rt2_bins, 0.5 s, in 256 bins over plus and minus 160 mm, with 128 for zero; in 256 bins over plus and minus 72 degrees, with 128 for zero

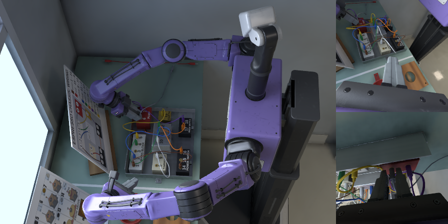R 504 -88 81, -65 -5 -75, 8 -100 0, 19. L 427 292 238, -35 -74 -57, -91 42 0, 0. Base. Camera 165 906 1624, 11 -55 -83, -99 -15 -3

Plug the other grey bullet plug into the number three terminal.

0 147 108 188 130 105 112 202 128 128 128 128 128 128 254 128 128 128
